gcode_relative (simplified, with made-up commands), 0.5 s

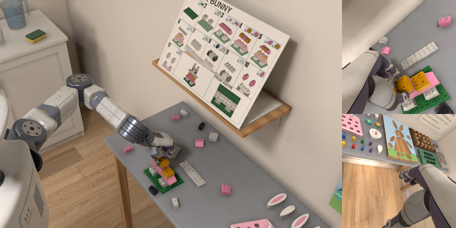R 444 -238 1027, 0 0 -100, 100 0 0, 96, tips 15 -12 123, 21 106 124, 4 106 125, -13 107 122, -28 104 102. L 476 325 894, 0 -1 -100, -86 -51 1, 16, tips 15 -24 124, 15 -65 126, 7 -45 63, -10 -42 56, -22 -42 51. Base. Camera 449 -612 1944, 4 75 -66, 100 -6 0

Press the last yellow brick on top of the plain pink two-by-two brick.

T2 G91 G1 X0.2 Y2.6 Z-7.1 A-0.2 B0.0 C0.2 S0.2
